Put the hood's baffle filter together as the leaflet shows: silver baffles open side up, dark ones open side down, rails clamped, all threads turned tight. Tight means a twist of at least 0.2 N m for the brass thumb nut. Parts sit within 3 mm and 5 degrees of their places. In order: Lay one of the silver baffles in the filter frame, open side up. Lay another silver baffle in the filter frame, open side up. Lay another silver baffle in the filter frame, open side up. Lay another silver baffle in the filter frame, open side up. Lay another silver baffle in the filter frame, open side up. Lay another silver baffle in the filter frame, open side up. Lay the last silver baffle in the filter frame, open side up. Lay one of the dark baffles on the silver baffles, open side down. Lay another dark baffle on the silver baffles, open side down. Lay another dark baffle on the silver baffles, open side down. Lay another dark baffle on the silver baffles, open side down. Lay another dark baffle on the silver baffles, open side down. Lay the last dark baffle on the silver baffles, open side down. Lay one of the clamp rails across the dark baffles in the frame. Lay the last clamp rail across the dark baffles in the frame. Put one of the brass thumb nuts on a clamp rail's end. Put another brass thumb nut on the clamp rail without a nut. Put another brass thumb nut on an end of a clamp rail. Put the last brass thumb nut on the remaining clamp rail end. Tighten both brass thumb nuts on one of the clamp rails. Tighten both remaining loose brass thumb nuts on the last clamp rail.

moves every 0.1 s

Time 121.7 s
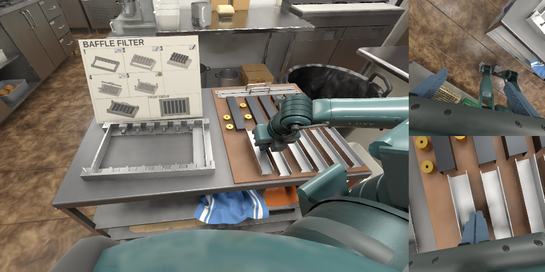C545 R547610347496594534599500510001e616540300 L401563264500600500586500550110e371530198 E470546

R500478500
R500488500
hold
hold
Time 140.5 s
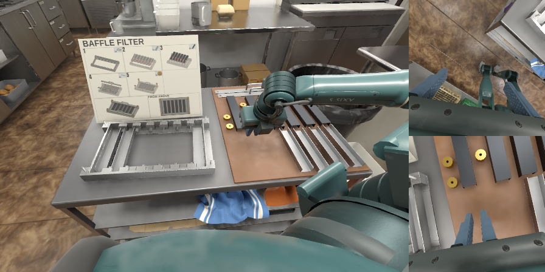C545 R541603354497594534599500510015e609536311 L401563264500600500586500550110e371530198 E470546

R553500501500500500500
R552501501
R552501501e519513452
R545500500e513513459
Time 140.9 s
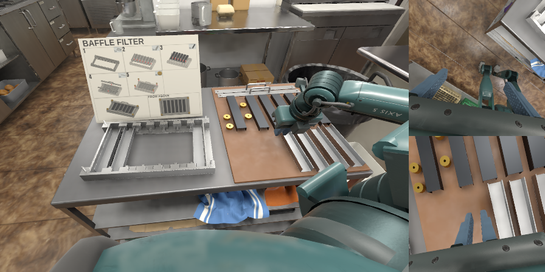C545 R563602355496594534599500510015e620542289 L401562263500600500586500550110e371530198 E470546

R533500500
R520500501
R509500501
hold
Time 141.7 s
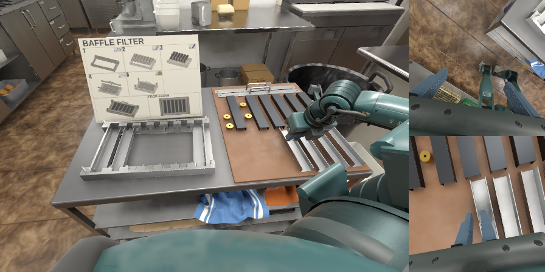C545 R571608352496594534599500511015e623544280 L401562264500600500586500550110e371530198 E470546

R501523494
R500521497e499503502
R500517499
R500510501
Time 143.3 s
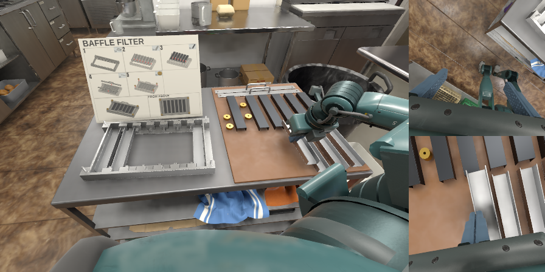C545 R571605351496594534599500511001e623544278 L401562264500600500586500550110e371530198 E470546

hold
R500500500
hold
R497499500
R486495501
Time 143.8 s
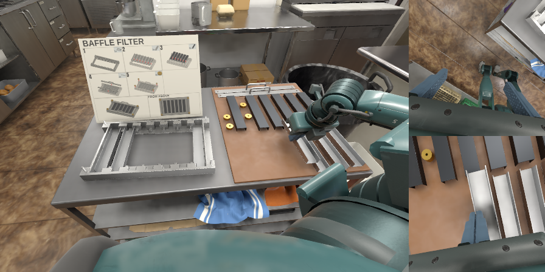C545 R570605351496594534599500511001e623544278 L401562264500600500586500550110e371530198 E470546

R473491502
R459491503
R449493503
R446497504500501500500
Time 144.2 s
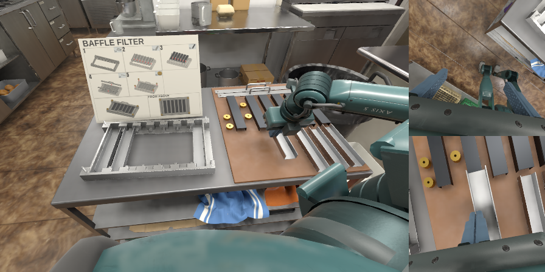C545 R551602352497594534599500511001e619541294 L401562263500600500586500550110e371530198 E470546

R445499504
R444500503
R445500503e457484551
R445499503e454483547
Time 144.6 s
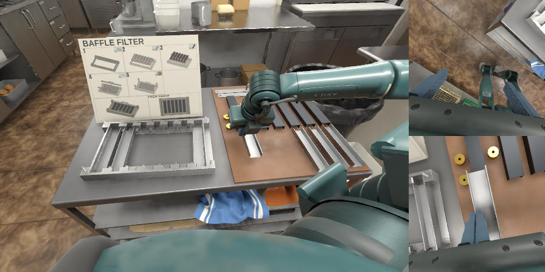C545 R527602354497594534599499510001e603535318 L401562264500600500586500550110e371530198 E470546

R445499504e448487542
R444500503500501501500e447490536
R444500503e446492530
R445499503e443494525
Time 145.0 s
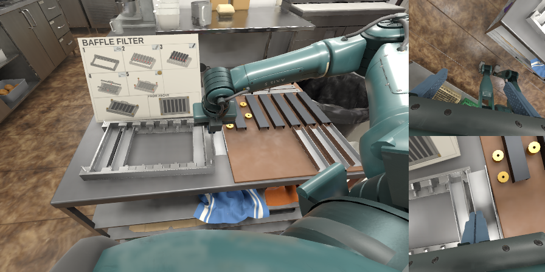C545 R503601356497594534600500509001e580529334 L401562264500600500586500550110e371530198 E470546

R445499503500500500500
R445500503
R445500503
R445499503
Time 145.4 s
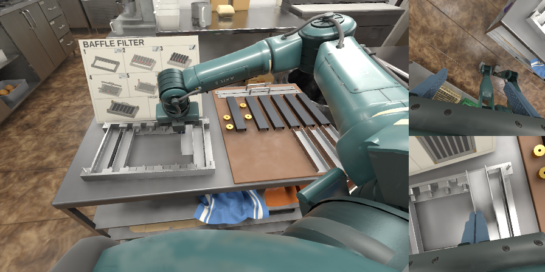C545 R479602357498594534600499509001e555530341 L401563263500600500586500550110e371530198 E470546

R446499503500501501500e447502501
R445499504e447502497
R446499504e446503493
R447500503501500500500
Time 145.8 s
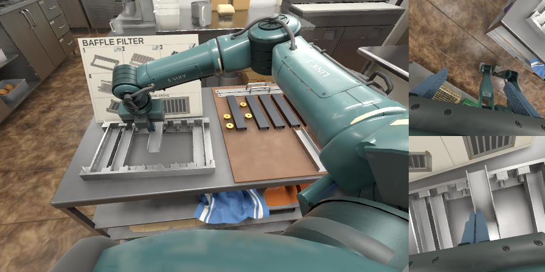C545 R455601359498594534600500507001e531530340 L401562263500600500586500550110e371529198 E470546

R450502503
R462507502
R477512502
R491510502
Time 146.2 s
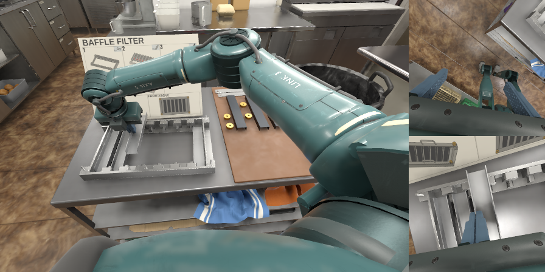C545 R441605359498594534600499507001e515534335 L401562264500600500586500550110e371530198 E470546

hold
hold
hold
R501501494501500500500 Le500495498
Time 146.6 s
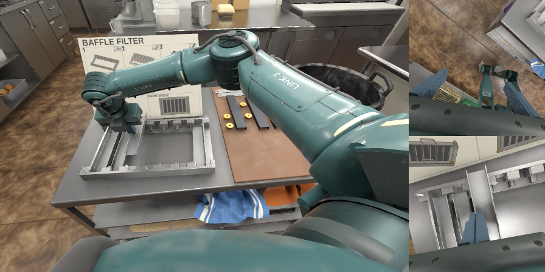C545 R441605359498594535600500507001e514535335 L401562264500600500586500550110e371530198 E470546

R501503488502500500500
R501505487503500500500
R501507489503500500500
R500507494504500501500
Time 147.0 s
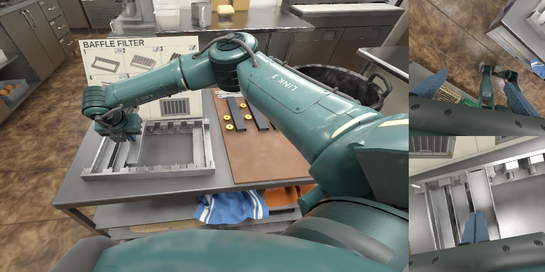C545 R441609354498592539600500507001e514536335 L401564263500600500586500550110e371530197 E470546

R500508496504500501500
R500508497
R500508496
R501508498498500499500
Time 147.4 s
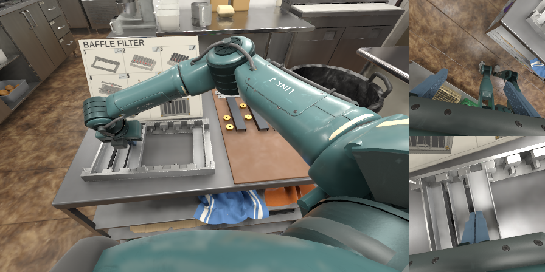C545 R441613353497591541600500507001e513537334 L401563264500600500586500550110e371530197 E470546

R501508500497500499500
R500509500496500500500
R500510501496500500500
R500510501497500500500
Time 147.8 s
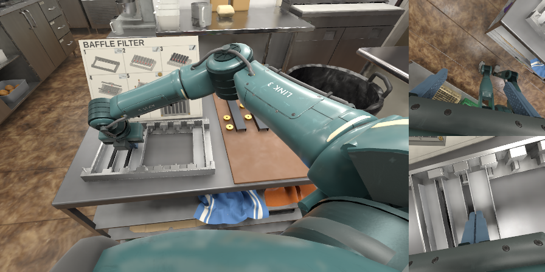C545 R441617353498593536600500507001e513540334 L401563264500600500586500550110e371530198 E470546

R500508500498500500500
R500504500
hold
R500501500500500500500
hold
R500502500500500500510
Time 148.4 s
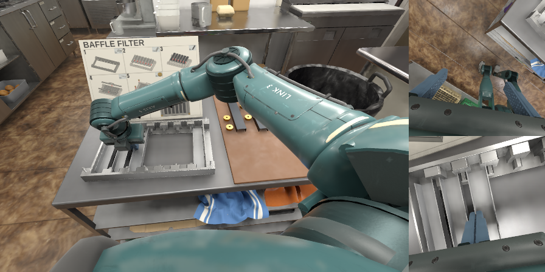C545 R441618353498594534600500507001e513541334 L401563264500600500586500550110e371530198 E470546

R500502500500500500507
hold
hold
R500501500
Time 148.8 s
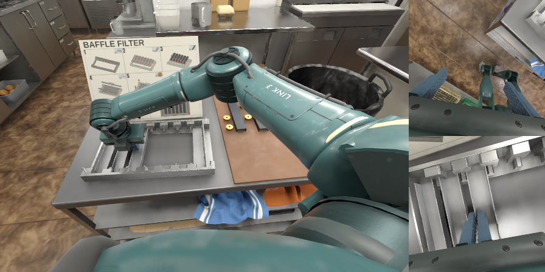C545 R441618353498594534600500507005e513541334 L401563264500600500586500550110e371530198 E470546

R500496500
R500491500
R500483501
R501478500500500500510
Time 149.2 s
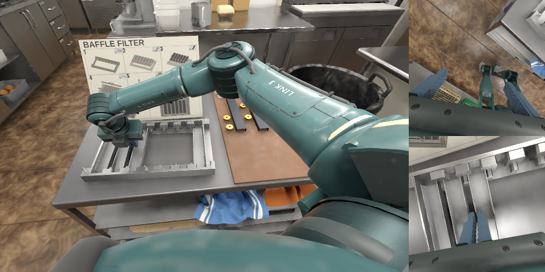C545 R441613353498594534600500507006e514539334 L401563264500600500586500550110e371530198 E470546

R506475500
R513475500
R529481501
R545490501
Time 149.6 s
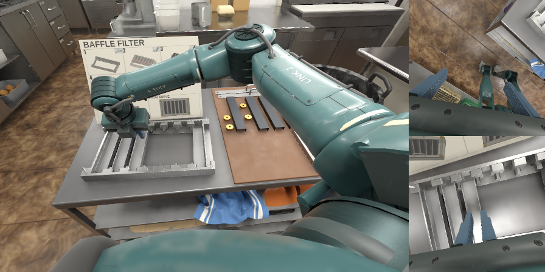C545 R451604353498594535600500507015e521533338 L401563264500600500586500550110e371530198 E470546

R554497502
R555500502e550490508
R555501501e552493505
R554501501500499499500e551495501
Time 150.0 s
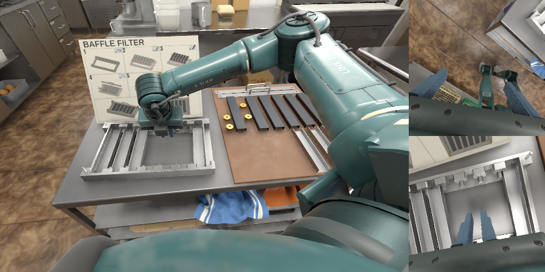C545 R474603354497594535600500507015e544530342 L401563264500600500586500550110e371530198 E470546

R556501501
R555501501
R554500501
R554500502
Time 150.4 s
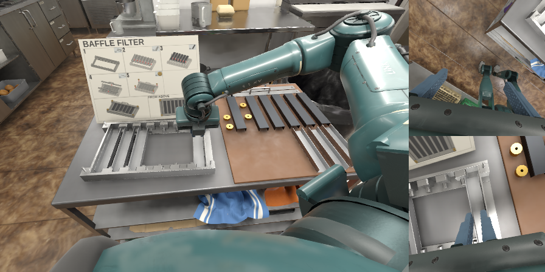C545 R498603354497594535600500508015e568528339 L401563264500600500586500550110e371530198 E470546

R555500502
R555501501e554504474
R554501501500499499500e553504469
R554500501
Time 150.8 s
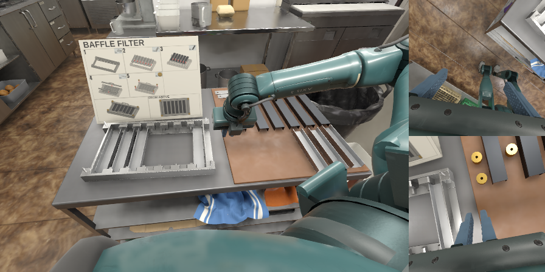C545 R522604354497594535600500509015e592531327 L401564264500600500586500550110e371530198 E470546

R554500501
R556500501
R555500501
R555501501499500500500
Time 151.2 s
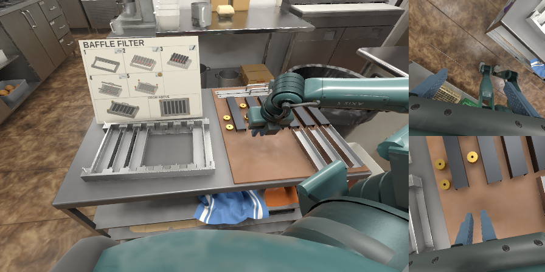C545 R546604355497594534600500510015e612538307 L401564264500600500586500550110e371530197 E470546

R554501501e526518448
R555500501
R554500501
R555500501500499499500
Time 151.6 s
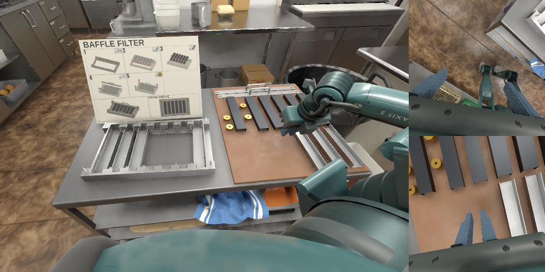C545 R569604355496594534600500510015e621544285 L401563264500600500586500550110e371530198 E470546

R554500501e507510461
R551500501e504509467
R542500501e502506476
R528500500
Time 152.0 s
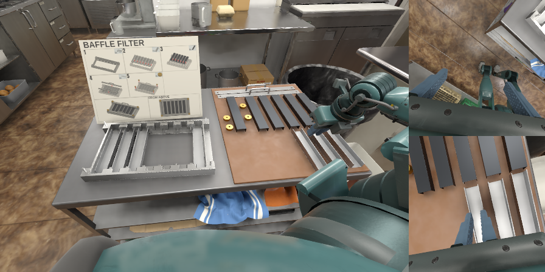C545 R589604355496594534599500511015e623548270 L401563264500600500586500550110e371530198 E470546

R514500500
R505500500
hold
hold
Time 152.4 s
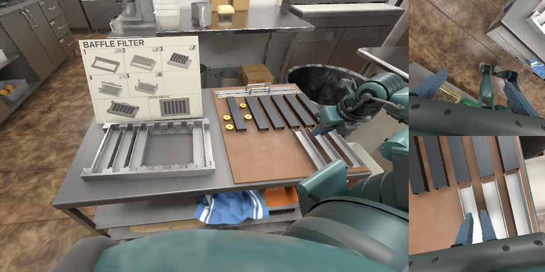C545 R592604355497594534599500511015e624548269 L401563264500600500586500550110e371530198 E470546

R499510495
R499520491
R500524491
R501523494e500504495
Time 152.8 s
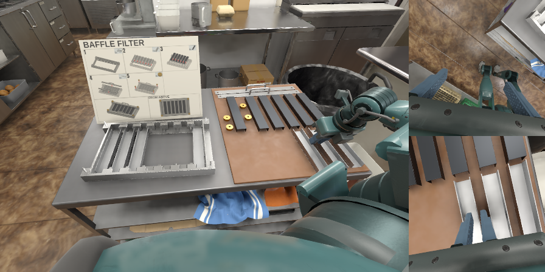C545 R591612352497594534599500511015e624548267 L401563264500600500586500550110e371530198 E470546

R501521497
R500517500
R500510500
hold
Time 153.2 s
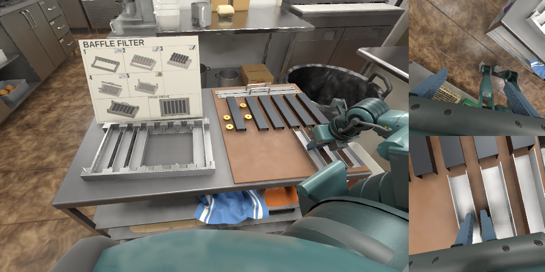C545 R592617352496594534599500510015e624549267 L401563264500600500586500550110e371530198 E470546

hold
R500501500500500500485
hold
hold
hold
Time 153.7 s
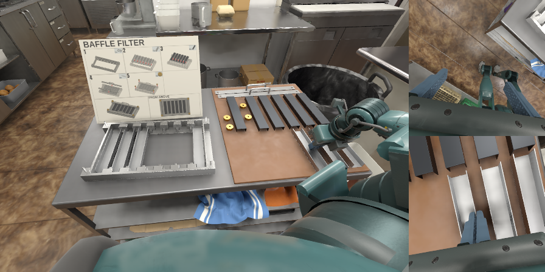C545 R592617352496594534599500510001e624549267 L401563264500600500586500550110e371530198 E470546

R500499500
R500489500
R500477500
R500474499e500500495
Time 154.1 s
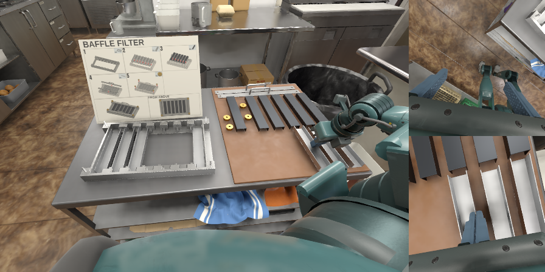C545 R591612352496594534599500511001e624548266 L401563263500600500586500550110e371530198 E470546

R500477500e500502496
R500487501
R500496500
hold
hold
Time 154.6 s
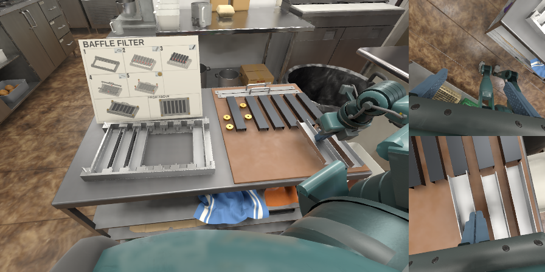C545 R592606352497594534599500511001e624548265 L401563264500600500586500550110e371530198 E470546

R486495501
R472490502
R458490504
R450493504e497496535
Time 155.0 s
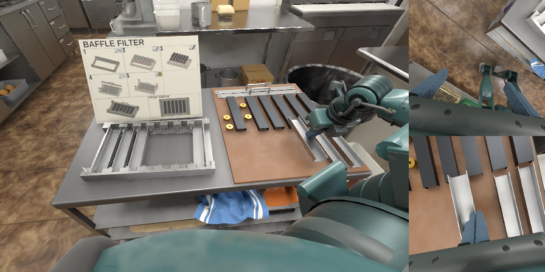C545 R581603353497594534599500510001e624546272 L401563264500600500586500550110e371530198 E470546

R446496504e494494542
R445498504e490490548
R445500504
R444500504500501501500
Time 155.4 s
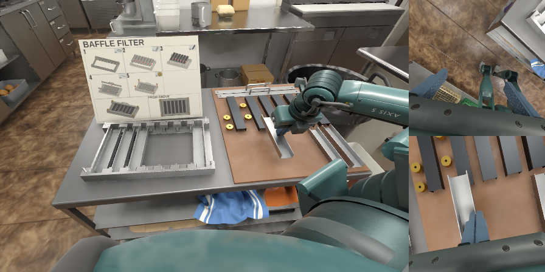C545 R557602354497594534599499510001e619542292 L401563263500600500586500550110e371530198 E470546

R445500504
R445500503
R445500503
R445499504e455481548
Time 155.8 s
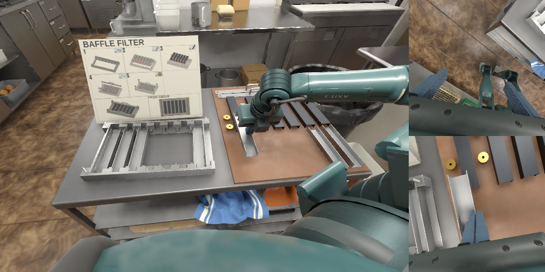C545 R533602356497594534600500509001e605535316 L401563264500600500586500550110e371530198 E470546

R445499504e449482544
R444499504500501500500e447486539
R445500503e447491532
R445499503e446493526
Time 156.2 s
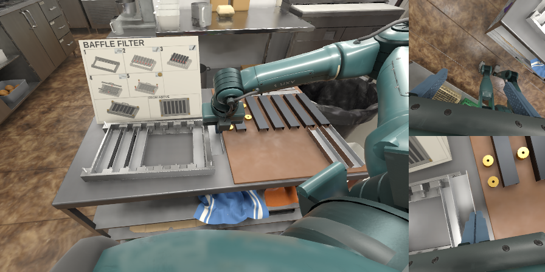C545 R509602358498594534600499508001e582529333 L401563263500600500586500550110e371530198 E470546

R445499503e446496521
R444500503e446496516
R446500504
R446499504501501501500
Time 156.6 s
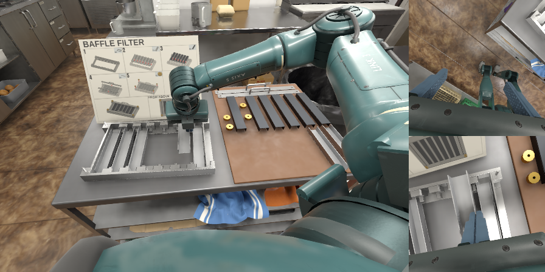C545 R485602359498594534600499508001e557527341 L401563263500600500586500550110e371530198 E470546

R446500503
R449501503
R463507502500500500500
R478512502
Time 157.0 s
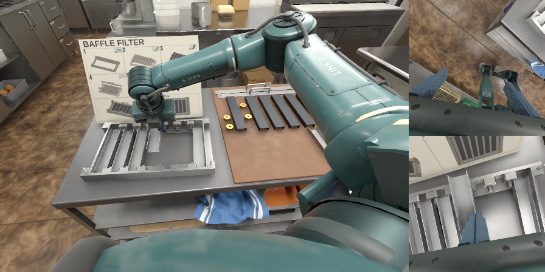C545 R464603361498594534600499507001e537530341 L401563264500600500586500550110e371530198 E470546

R491510502
hold
hold
hold
R500500500
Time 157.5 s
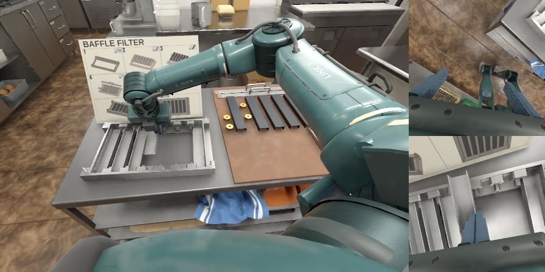C545 R462606361498594534600499507001e534532341 L401563264500600500586500550110e371530198 E470546

R500500499
R500502493501500500500
R501504487503500500500
R501505487503500500500
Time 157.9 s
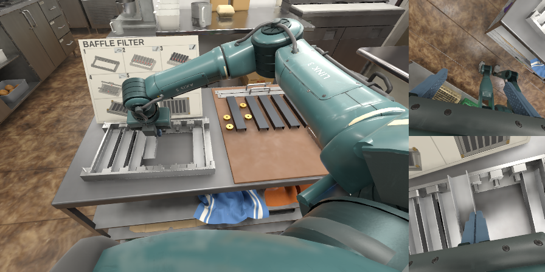C545 R462607357498593537600499507001e534532341 L401563264500600500586500550110e371530198 E470546

R500506490503500500500
R500507493504500500500
R500508496503500500500
R501508497502500500500
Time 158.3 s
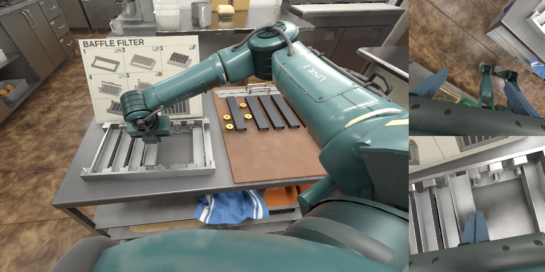C545 R462610355498591541600499507001e532533341 L401563264500600500586500550110e371530198 E470546

R501508497e499502500
R500508497498500500500e499502500
R500509499497500500500e500504500
R500510500496500500500e500505500
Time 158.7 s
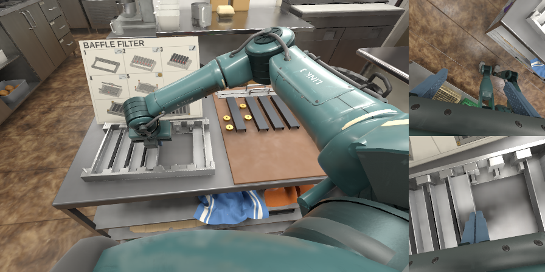C545 R462615354498592539600499507001e532535341 L401564263500600500586500550110e371530197 E470546

R500510500496500500500
R500509500497500500500
R500508500497500500500
hold
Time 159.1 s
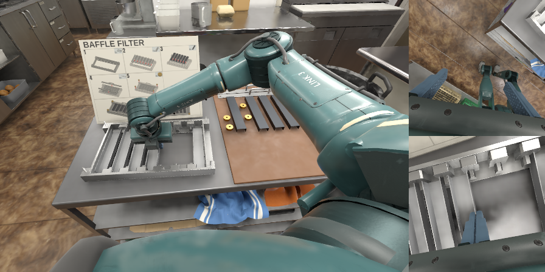C545 R462618354498594534600499507001e532537341 L401563264500600500586500550110e371530198 E470546

hold
hold
R500501501500500500510
R500501501500500500507
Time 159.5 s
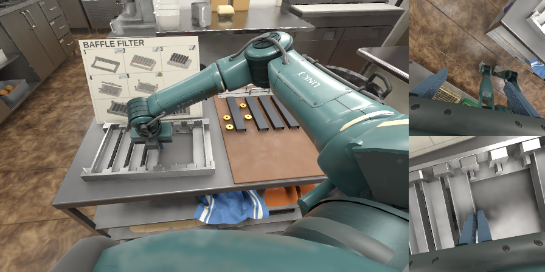C545 R462618354498594534600499507007e532537341 L401563264500600500586500550110e371530198 E470546

hold
hold
R500498500
R500494500
R500487500
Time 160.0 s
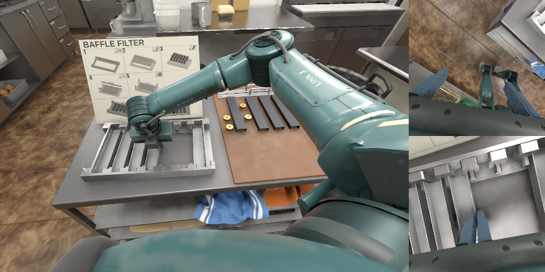C545 R462616354498594534600499507005e532537341 L401563263500600500586500550110e371530197 E470546

R500481500
R502477500500500500510
R507474500
R519477501
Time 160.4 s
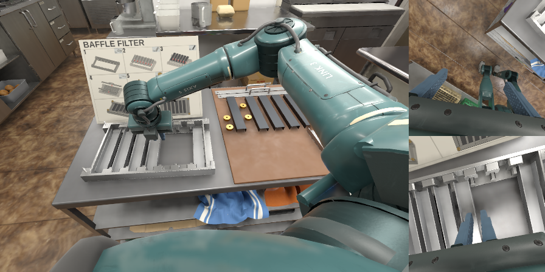C545 R465606354498594535600500507015e535532341 L401563264500600500586500550110e371530198 E470546

R536486501
R548494502e547492501
R552499502e550494498
R552500501500499500500e552497494
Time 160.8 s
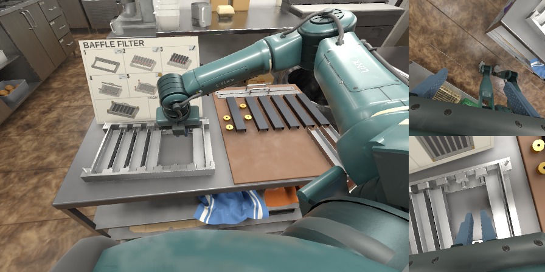C545 R485604355497594534600500507015e554528341 L401564264500600500586500550110e371530197 E470546

R552501501e552499490
R553500502
R553500501
R552500501500500499500
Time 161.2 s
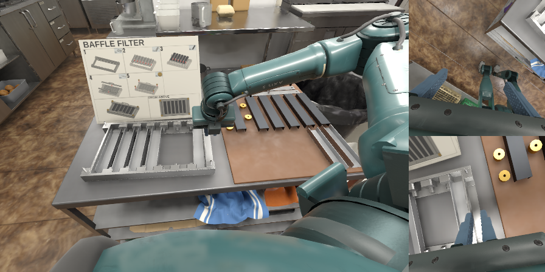C545 R508603355497594534600500508015e578529335 L401563264500600500586500550110e371530197 E470546

R552501501
R552501502
R553500502500499500500
R553500501
